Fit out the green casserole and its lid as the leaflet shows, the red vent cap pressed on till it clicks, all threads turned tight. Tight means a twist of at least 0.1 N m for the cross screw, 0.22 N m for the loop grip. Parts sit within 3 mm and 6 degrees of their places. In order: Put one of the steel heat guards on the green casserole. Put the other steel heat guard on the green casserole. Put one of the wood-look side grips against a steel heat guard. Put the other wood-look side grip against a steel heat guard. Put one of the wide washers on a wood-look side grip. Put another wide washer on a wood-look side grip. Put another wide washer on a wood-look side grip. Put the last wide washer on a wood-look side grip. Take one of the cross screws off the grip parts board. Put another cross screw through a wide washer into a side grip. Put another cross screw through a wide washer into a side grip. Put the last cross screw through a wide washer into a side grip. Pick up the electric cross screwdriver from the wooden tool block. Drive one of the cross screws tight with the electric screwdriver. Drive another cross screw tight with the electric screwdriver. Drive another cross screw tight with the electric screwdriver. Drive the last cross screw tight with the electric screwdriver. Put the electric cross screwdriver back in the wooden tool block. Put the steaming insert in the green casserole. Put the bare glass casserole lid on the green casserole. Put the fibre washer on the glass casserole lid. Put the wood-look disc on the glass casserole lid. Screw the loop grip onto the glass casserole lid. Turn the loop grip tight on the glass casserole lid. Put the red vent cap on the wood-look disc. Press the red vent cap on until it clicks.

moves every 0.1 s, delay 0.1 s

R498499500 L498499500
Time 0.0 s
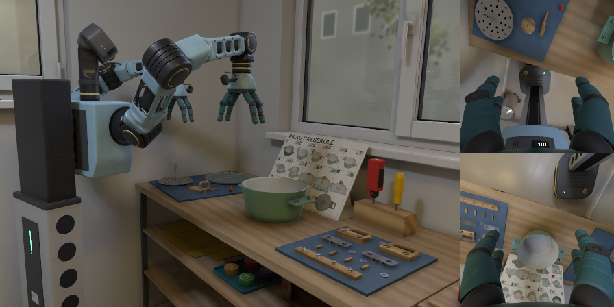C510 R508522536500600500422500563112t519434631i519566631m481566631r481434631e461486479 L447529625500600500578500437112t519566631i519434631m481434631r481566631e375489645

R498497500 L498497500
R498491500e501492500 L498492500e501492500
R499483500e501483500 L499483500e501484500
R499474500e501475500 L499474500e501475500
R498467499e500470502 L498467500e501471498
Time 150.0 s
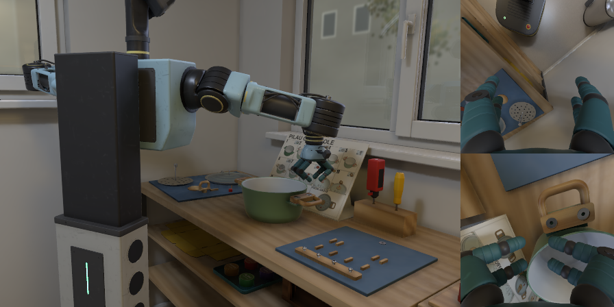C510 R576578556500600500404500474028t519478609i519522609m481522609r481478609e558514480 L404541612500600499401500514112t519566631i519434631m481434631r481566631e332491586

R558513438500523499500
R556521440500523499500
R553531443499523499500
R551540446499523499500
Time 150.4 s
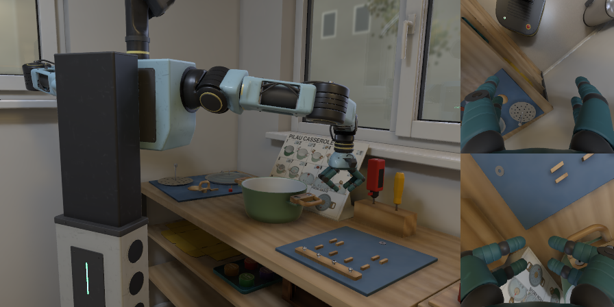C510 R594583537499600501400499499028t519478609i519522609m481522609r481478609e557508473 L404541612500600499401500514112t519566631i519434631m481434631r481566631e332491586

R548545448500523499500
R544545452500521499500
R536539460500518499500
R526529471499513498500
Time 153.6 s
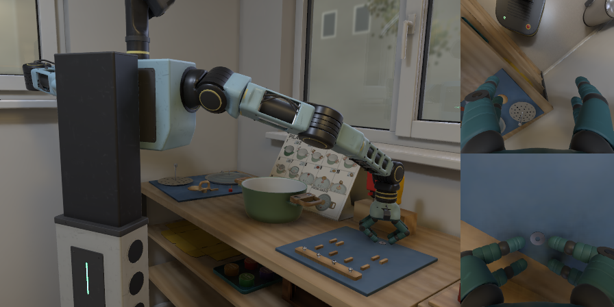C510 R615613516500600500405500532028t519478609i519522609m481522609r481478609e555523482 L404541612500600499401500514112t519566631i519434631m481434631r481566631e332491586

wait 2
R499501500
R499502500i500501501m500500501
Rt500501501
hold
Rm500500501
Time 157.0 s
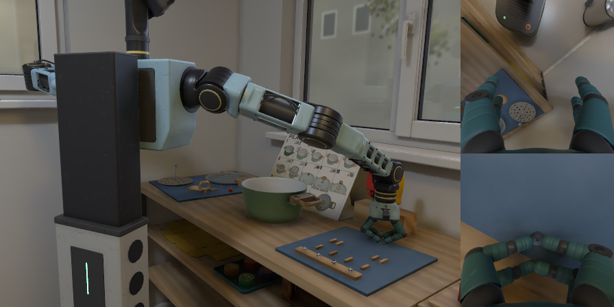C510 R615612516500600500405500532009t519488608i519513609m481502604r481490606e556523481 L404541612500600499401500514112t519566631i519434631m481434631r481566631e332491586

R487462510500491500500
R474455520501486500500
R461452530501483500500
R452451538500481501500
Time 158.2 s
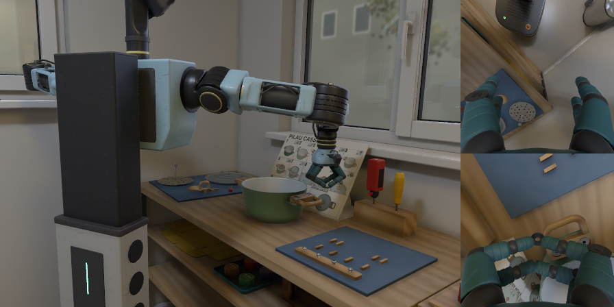C510 R573579551501600500403500475008t519488609i519513609m481502605r481490606e557512477 L404541612500600499401500514112t519566631i519434631m481434631r481566631e332491586

R435497553501479501500
R435498553500480500500
R435499552500480500500
R435499552500480500500
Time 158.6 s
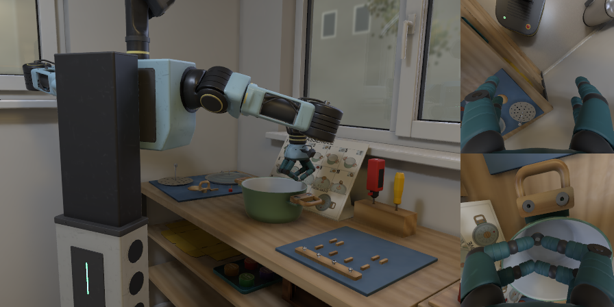C510 R553578569500600500411500454008t519489609i519513609m481502605r481490606e556523492 L404541612500600499401500514112t519566631i519434631m481434631r481566631e332491586

R435499552501479500500
R435499552501479500500
R435499552501479500500
R435499551501479500500
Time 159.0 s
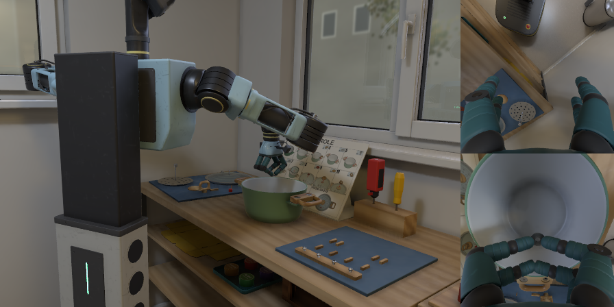C510 R532578586500600500425500434008t519489609i519513609m481502605r481490606e550530512 L403541612500600499401500514112t519566631i519434631m481434631r481566631e332491586

R436499551501480500500
R439501548501481500500
R445504543501482500500
R461513531501485500500
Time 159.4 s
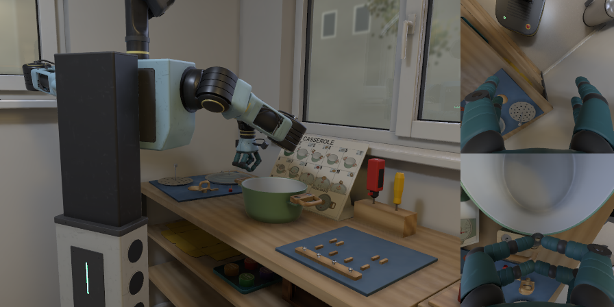C510 R513578603500600499441500420008t519488609i519513609m481502605r481490606e539532531 L403541612500600499401500514112t519566631i519434631m481434631r481566631e332491586

R477520517501489500500
R491518506501493501500
hold
R501505499
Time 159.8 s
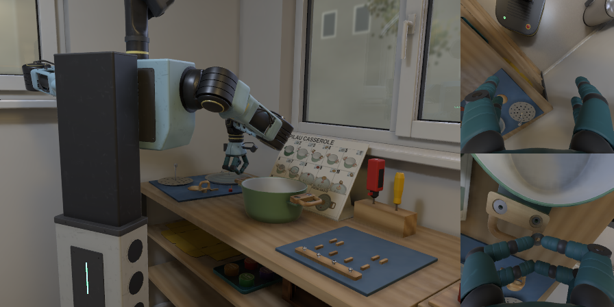C510 R507584607500600500449500414008t519488609i519513609m481502605r481490606e534533536 L403541612500600499401500514112t519566631i519434631m481434631r481566631e332491586

R501502499501500500500
hold
hold
hold
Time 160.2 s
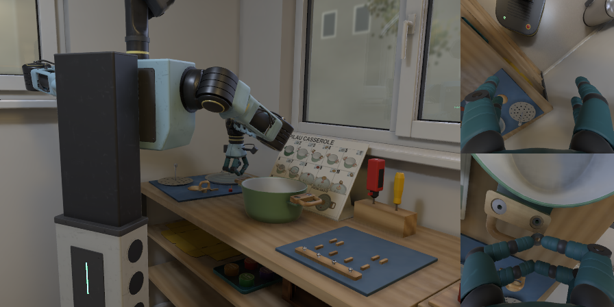C510 R507584607500600500449500414008t519488609i519513609m481502605r481490606e534533536 L403541612500600499401500514112t519566631i519434631m481434631r481566631e332491586

hold
hold
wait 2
R506503496
R512507493
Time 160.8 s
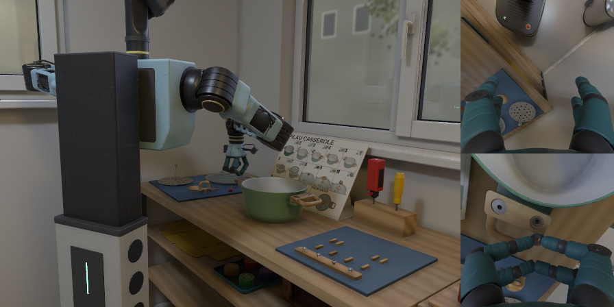C510 R507584607500600500449500414008t519488609i519513609m481502605r481490606e535533535 L403541612500600499401500514112t519566631i519434631m481434631r481566631e332491586

R513510493
R510510494
hold
R502503498
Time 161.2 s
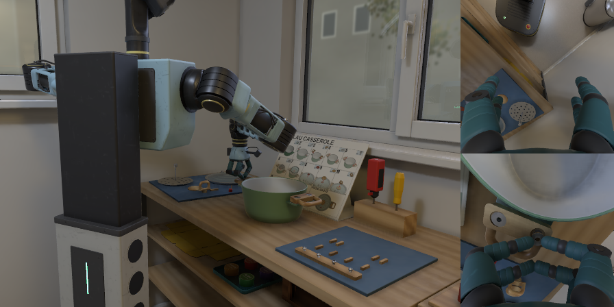C510 R511588606500600500449500414008t519488609i519513609m481502605r481490606e536534533 L403541612500600499401500514112t519566631i519434631m481434631r481566631e332491586

hold
Rt500505497i500489492
hold
hold
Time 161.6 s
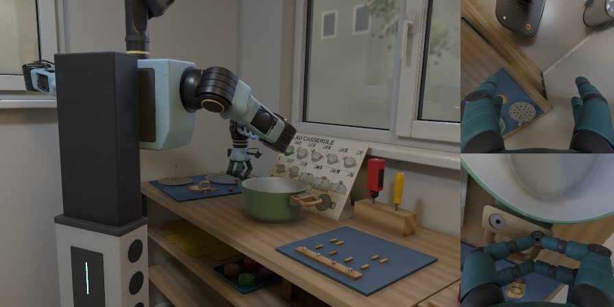C510 R511588606500600500449500414008t519488609i519512609m481502605r481490606e536534533 L403541612500600499401500514112t519566631i519434631m481434631r481566631e332491586

hold
hold
R501500498
hold
hold
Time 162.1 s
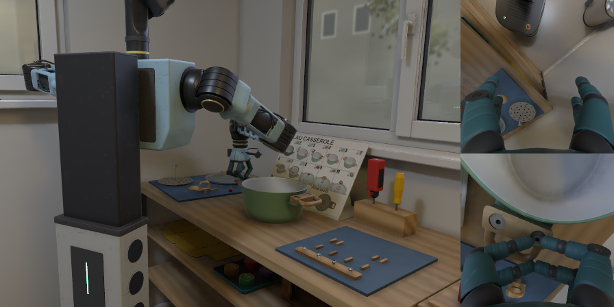C510 R511588605500600500449500414008t519488609i519512609m481502605r481490606e536534533 L403541612500600499401500514112t519566631i519434631m481434631r481566631e332491586

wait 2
R500500499
R500501499
R500502499
hold
R501502499
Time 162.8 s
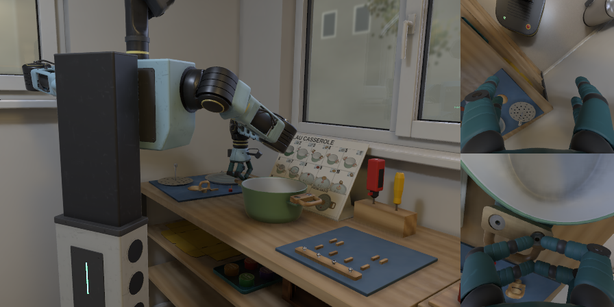C510 R511588605500600500449500414008t519488609i519512609m481502605r481490606e536534533 L403541612500600499401500514112t519566631i519434631m481434631r481566631e332491586

R501503499
hold
R500499499
hold
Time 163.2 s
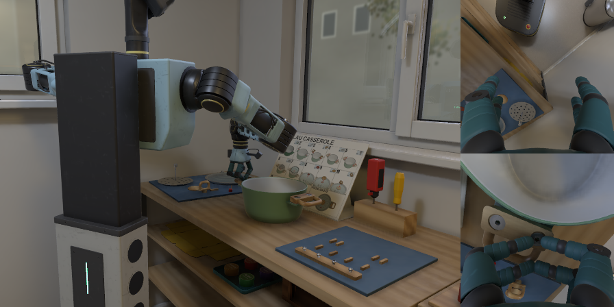C510 R511589605500600500449500414008t519488609i519512609m481502605r481490606e536534533 L403541612500600499401500514112t519566631i519434631m481434631r481566631e332491586

hold
hold
hold
hold
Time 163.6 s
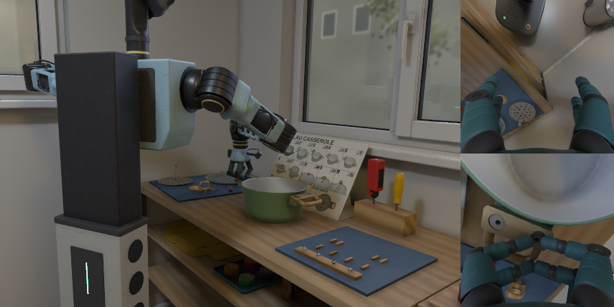C510 R511588606500600500449500414008t519488609i519512609m481502605r481490606e536534533 L403541612500600499401500514112t519566631i519434631m481434631r481566631e332491586

R501500498t500504498i500494496r500502499
Rt500501499i500499499m500499500r500501500
Rt500498500i500502500m500502500r500498500
Rt500496500i500504500m500504500r500496500
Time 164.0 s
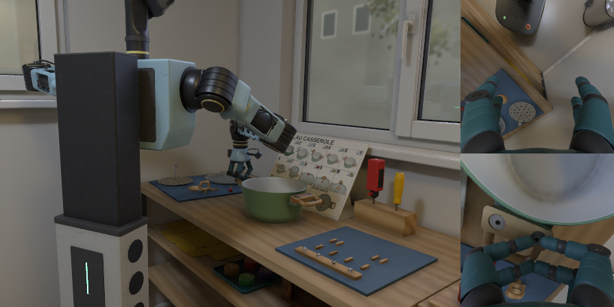C510 R511588605500600500449500414008t519488609i519512609m481503605r481490607e536534533 L403541612500600499401500514112t519566631i519434631m481434631r481566631e332491586

Rt500493500i500507500m500509500r500494500
Ri500505500m500512502r500495501
Rt500495500m500511503r500496502
Rt500497500m500508503
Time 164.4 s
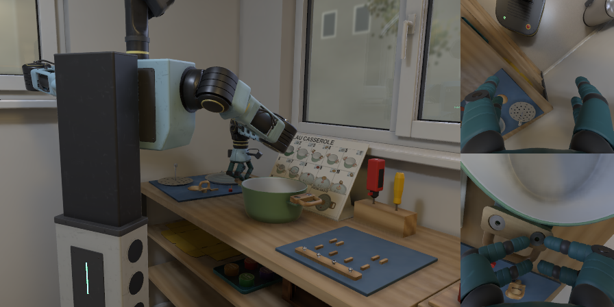C510 R511588605500600500449500414020t519482609i519518609m481512606r481485607e536534533 L403541612500600499401500514112t519566631i519434631m481434631r481566631e332491586

hold
Rr500499501
Rm500501501r500499501
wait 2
R500487499500501500500r500501500
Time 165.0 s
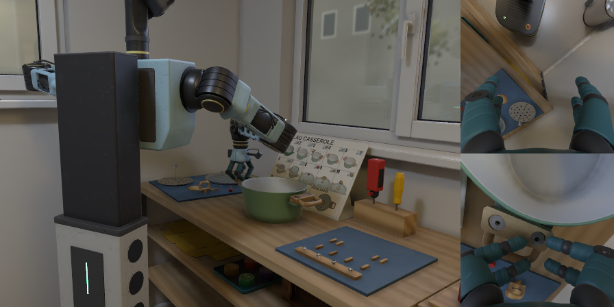C510 R511588605500600500449500414022t519480609i519518609m481518609r481483609e536534533 L403541612500600499401500514112t519566631i519434631m481434631r481566631e332491586

R502475495500504500500t500502499i500497498m500497498r500503498
R510468480500514500500t500504498i500494497m500494497r500507497
R520470460500525500500t500507496i500491494m500491494r500509494
R530480441500534500500t500500501i500500501m500500501r500500501
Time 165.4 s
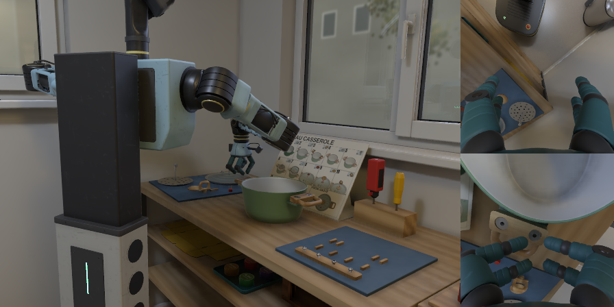C510 R513580601500600501439501420014t519483607i519513606m481513606r481488607e541533529 L403542612500600499401500514112t519566631i519434631m481434631r481566631e332491586

R535489429499538501500t500500502i500503503m500504503r500495503
R538497423499539501500i500505504
R538499421499539501500r500496502
R538500421498539500500
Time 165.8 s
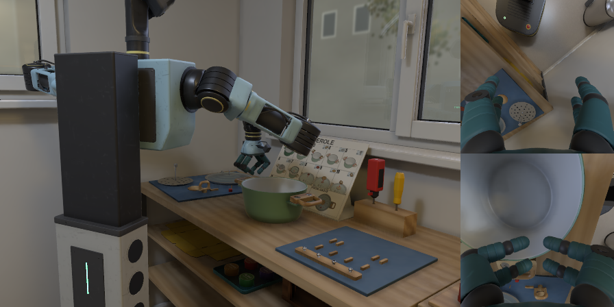C510 R524578578500600502412501452017t519483609i519516609m481516609r481484609e552532506 L403541612500600499401500514112t519566631i519434631m481434631r481566631e332492586

R538500420498539500500
R538500420498538500500
R537500420498537500500
R537500420499537501500
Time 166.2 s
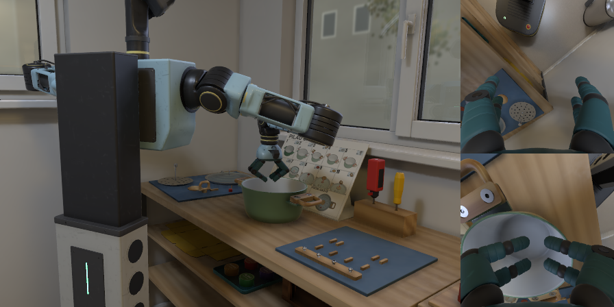C510 R536578553501600501400501493017t519483609i519516609m481517609r481484609e557517479 L403541612500600499401500514112t519566631i519434631m481434631r481566631e332491586

R535502421499537501500
R534510422499536501500
R531520424499536500500e475427469
R529530426499536500500
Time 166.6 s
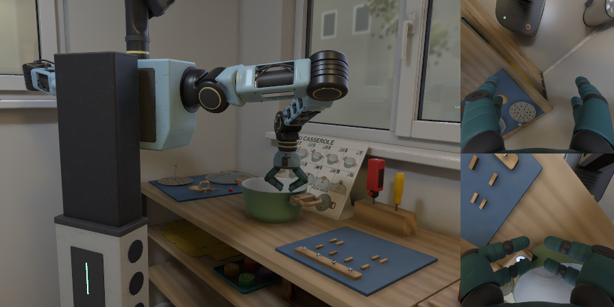C510 R547581528500600501405500532017t519483609i519516609m481517609r481483609e551487462 L403541612500600499401500514112t519566631i519434631m481434631r481566631e332491586

R525537427500537500500
R521541428500537500500
R517541431500535500500
R511537442499530500500
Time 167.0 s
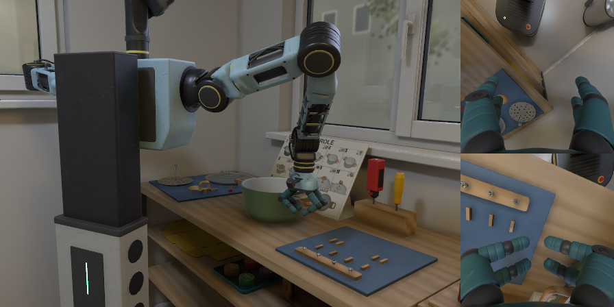C510 R554594506500600501426499567017t519483609i519516609m481517609r481483609e547478459 L404541612500600499401500514112t519566631i519434631m481434631r481566631e332491586

R507531457499524500500
R503520475499515499500
hold
R499503495
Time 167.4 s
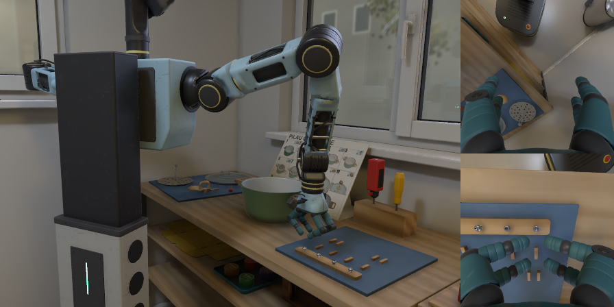C510 R556602495500600500442500581017t519483609i519516609m481517609r481483609e547480459 L404541612500600499401500514112t519566631i519434631m481434631r481566631e332491586

hold
R499499499500500500500
hold
hold
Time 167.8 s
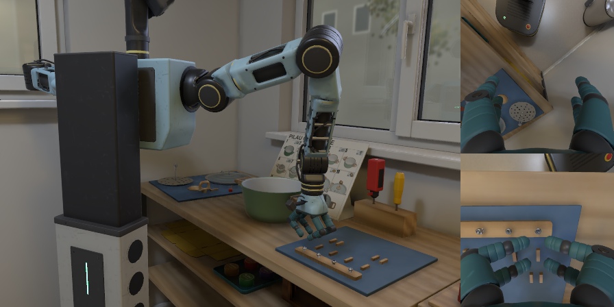C510 R556602494500600500442500582017t519483609i519516609m481517609r481483609e547480459 L404541612500600499401500514112t519566631i519434631m481434631r481566631e332491586

hold
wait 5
R500506500
R500513501
R500517501
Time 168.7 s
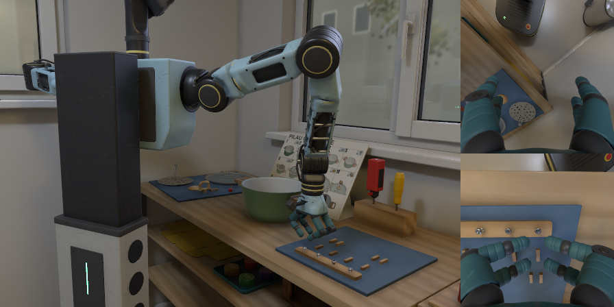C510 R556604495500600500442500581017t519483609i519516609m481517609r481483609e548481459 L403541612500600499401500514112t519566631i519434631m481434631r481566631e332491586

R499517500
R500514499
R499511499
hold
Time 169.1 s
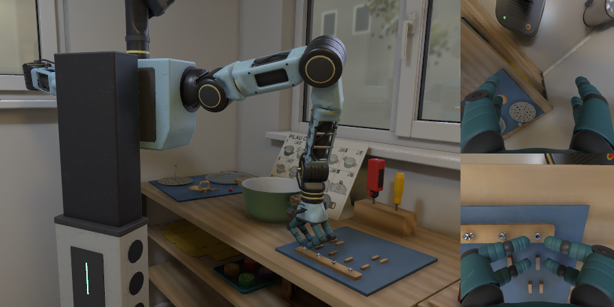C510 R556609495500600500442500581017t519483609i519516609m481517609r481483609e550486460 L404541612500600499401500514112t519566631i519434631m481434631r481566631e332491586

R499503499
hold
Rt500505500i500495500m500495500r500505500
hold
